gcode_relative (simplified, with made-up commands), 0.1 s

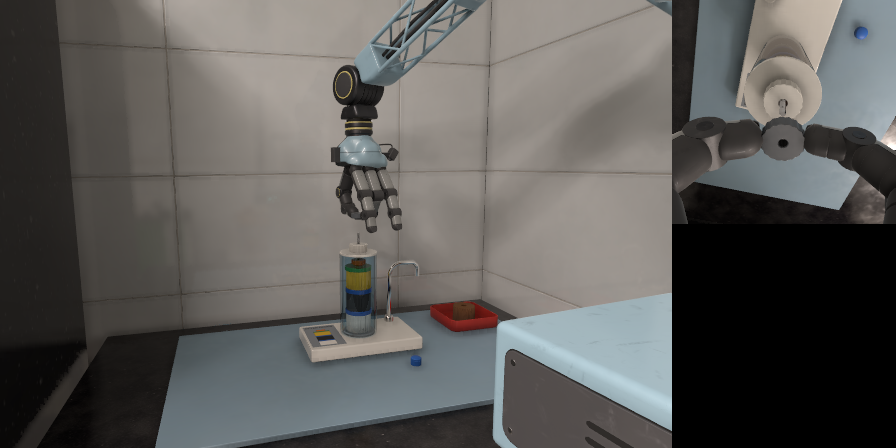R 843 25 300, 0 0 -100, -99 -12 0, 26, tips 0 -27 157, 30 96 176, 0 23 160, -30 96 176. Camera -33 414 415, 93 -35 -13, -36 -93 -1

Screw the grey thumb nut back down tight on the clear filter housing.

G91 G1 X0.0 Y0.0 Z0.0 A0.0 B0.0 C0.0 S11.7
